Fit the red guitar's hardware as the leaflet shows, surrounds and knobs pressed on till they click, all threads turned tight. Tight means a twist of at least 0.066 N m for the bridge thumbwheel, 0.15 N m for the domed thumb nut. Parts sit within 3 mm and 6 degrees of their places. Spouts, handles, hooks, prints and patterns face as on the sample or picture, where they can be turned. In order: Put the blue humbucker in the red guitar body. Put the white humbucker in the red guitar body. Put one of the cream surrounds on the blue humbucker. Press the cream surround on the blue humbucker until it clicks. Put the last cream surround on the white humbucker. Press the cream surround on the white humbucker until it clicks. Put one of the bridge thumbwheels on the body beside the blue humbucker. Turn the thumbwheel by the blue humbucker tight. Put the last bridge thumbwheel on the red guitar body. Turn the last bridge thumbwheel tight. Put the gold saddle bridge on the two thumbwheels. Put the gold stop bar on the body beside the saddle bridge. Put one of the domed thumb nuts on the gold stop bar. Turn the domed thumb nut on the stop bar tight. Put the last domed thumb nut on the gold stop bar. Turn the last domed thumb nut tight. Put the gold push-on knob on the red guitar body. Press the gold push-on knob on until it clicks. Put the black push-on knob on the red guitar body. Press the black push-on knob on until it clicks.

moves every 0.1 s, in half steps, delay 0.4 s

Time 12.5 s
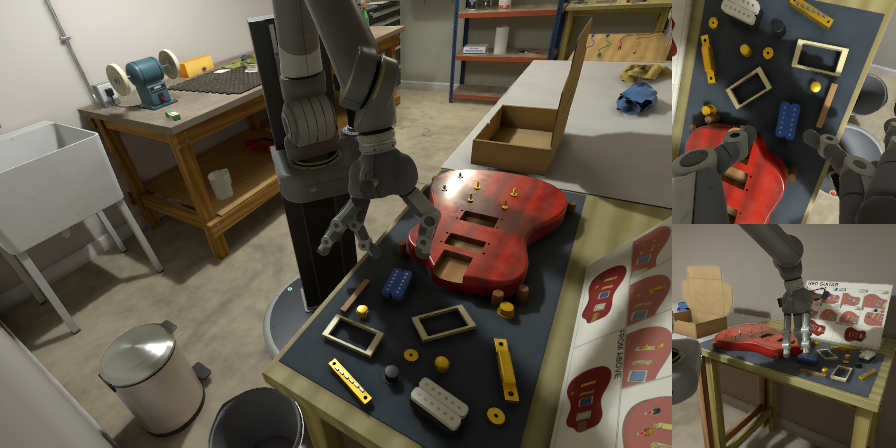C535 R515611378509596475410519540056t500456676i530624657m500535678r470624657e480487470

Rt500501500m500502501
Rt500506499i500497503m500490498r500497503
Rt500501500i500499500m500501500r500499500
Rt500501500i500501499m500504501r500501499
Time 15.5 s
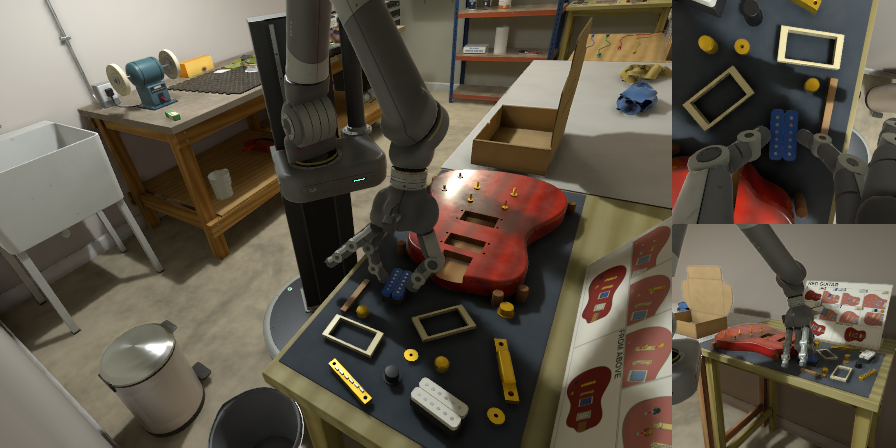C535 R515623375486596478412498547032t500470676i530619662m500526678r470618662e491491457

hold
R500496500i500499501
R500472500500498498500i500495503r500502498
R502448502502492498500
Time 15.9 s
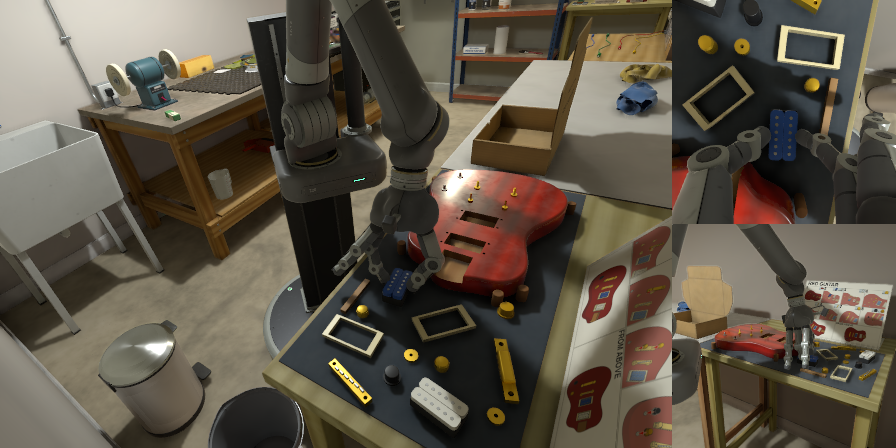C535 R516623375486596478412498547032t500470676i530608670m500526678r470606671e491491457

R506442508502482494500i500498501
R515452515502472492500i500498501
R525466521502466492500
R533476526502466492500i500497501
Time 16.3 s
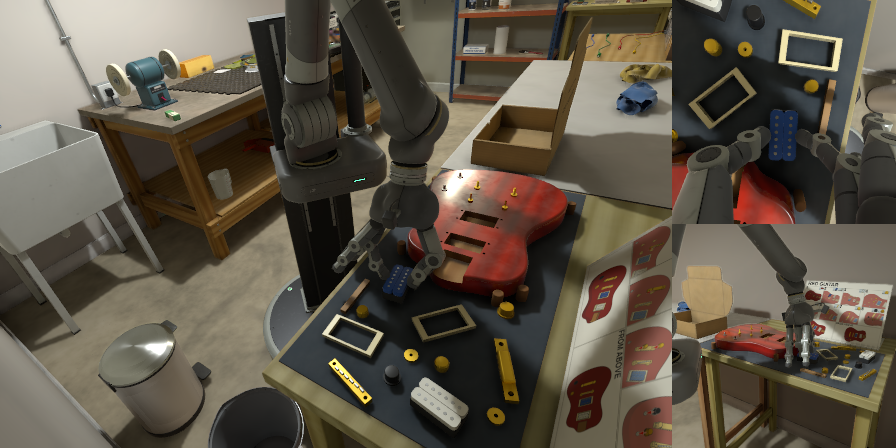C535 R516617375488597478410499544032t500470676i530604672m500526678r470603673e488490460

R537484528502466492500
R539488532500464494500i500497501
R538492534498466494500i500495502
R540494534498466494500
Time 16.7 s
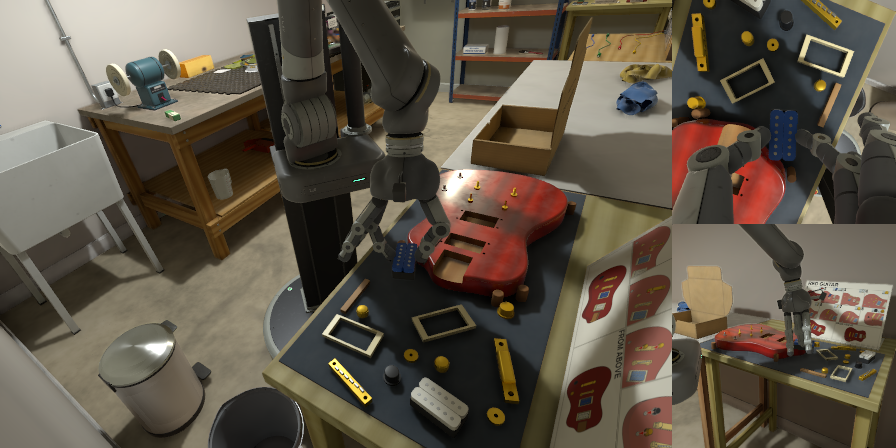C535 R521609380499597478402504522032t500470676i530602673m500526678r470602674e483488468

R541498532498464496500i500496502
R541500532498464498500
R542498534498466498500
R542498534498466498500
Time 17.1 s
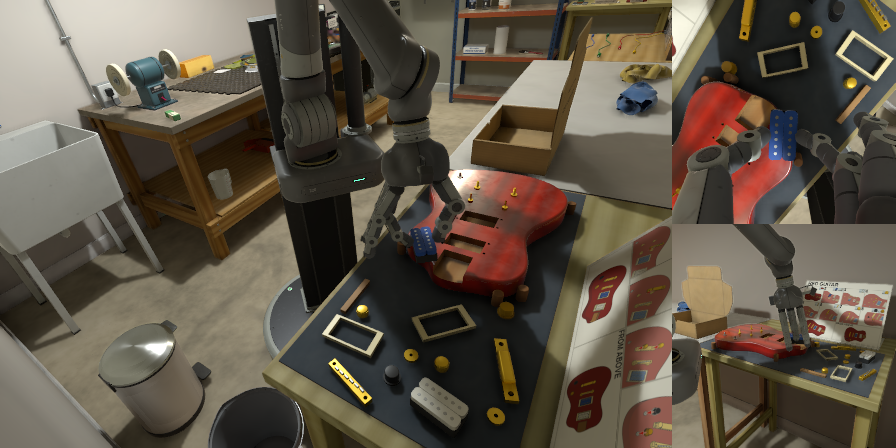C535 R530607387509597478400508494032t500470676i530597675m500526678r470602674e481487474

R542500534496466500500
R542500534496466500500
R542498534496464502500
R543498532496464502500
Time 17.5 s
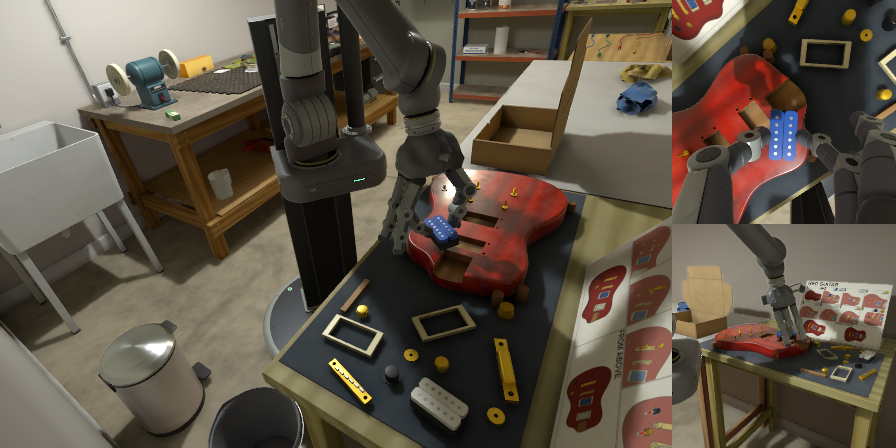C535 R540607395516597479406509467032t500470676i530595676m500526678r470602674e480486476

R543500532496466504500
R542500534496466504500
R542500534496466506500
R543502532496468506500
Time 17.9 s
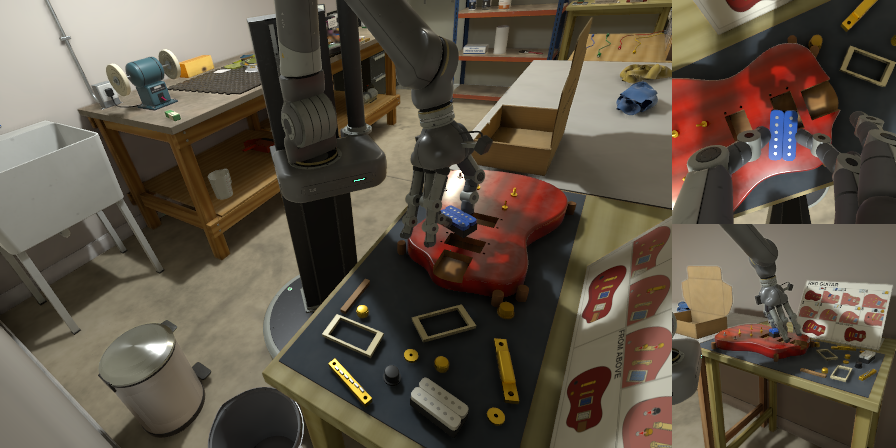C535 R550607402520596481418506443032t500470676i530595676m500526678r470602674e481486477

R539506530498474504500
R531508525500480504500
R517504513500490502500
R506500504500496500500
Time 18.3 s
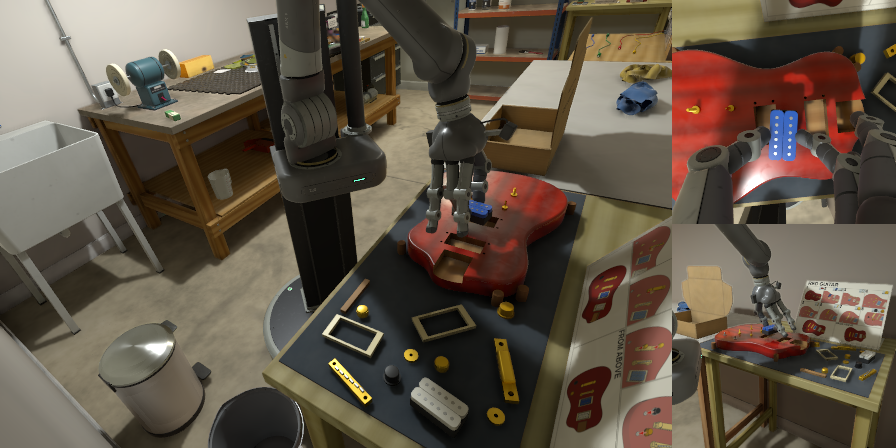C535 R560608410521596483438499422032t500470676i530595676m500526678r470602674e483487476

hold
R498500500
hold
hold
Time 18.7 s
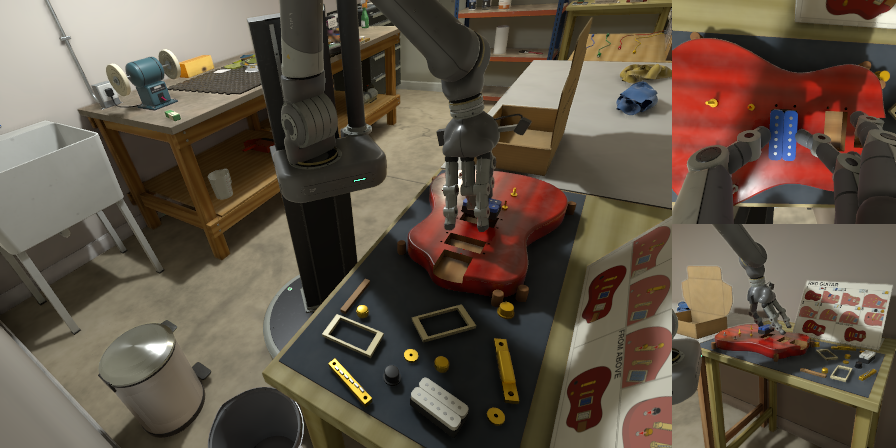C535 R564608413520597484444498417032t500470676i530595676m500526678r470602674e485487475

hold
hold
hold
hold
hold
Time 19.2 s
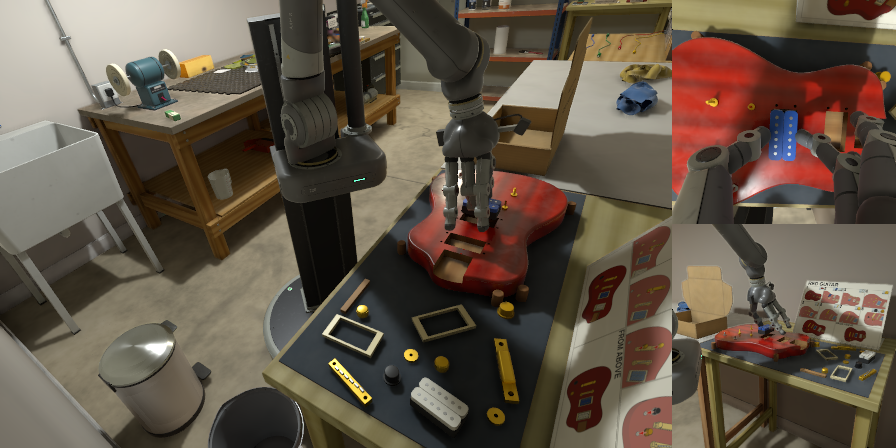C535 R564609413520597484444499417032t500470676i530595676m500526678r470602674e485487475

hold
R498502498498500498500
R494506498494500494500
R492508500494500492500
R494508502494500492500
R496510500494502492500
R496510500
R496508500498500498500
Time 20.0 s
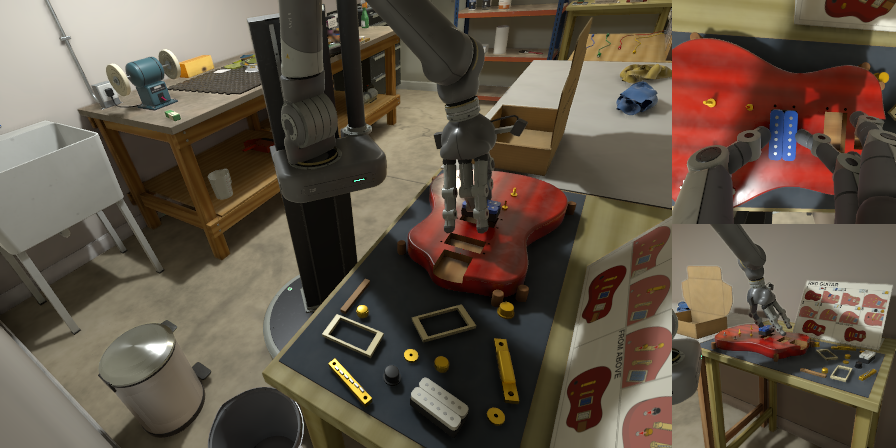C535 R563610413525595481444498417032t500470676i530595676m500526678r470602674e484487476

R498506500
R498504502
R498502502m500483495
R498502500
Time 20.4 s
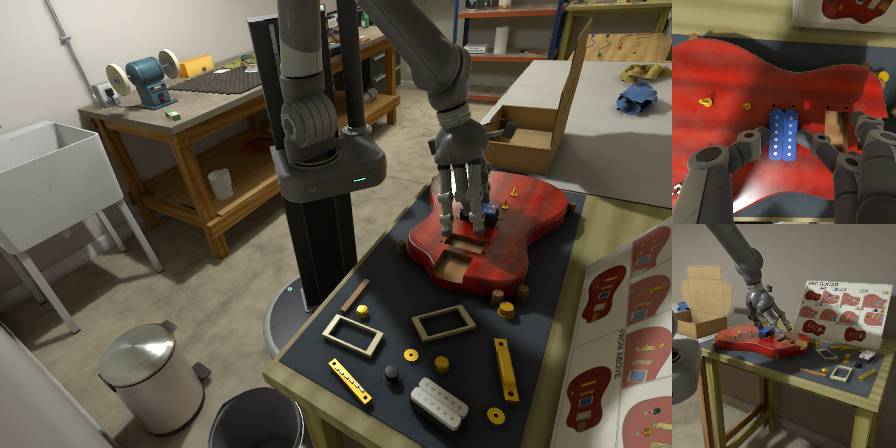C535 R562612413528594479443498418032t500470676i530595676m500526678r470602674e483487477

R500506500502500502500
R500508500504500504500
R502508498504500508500
R502506498506500508500
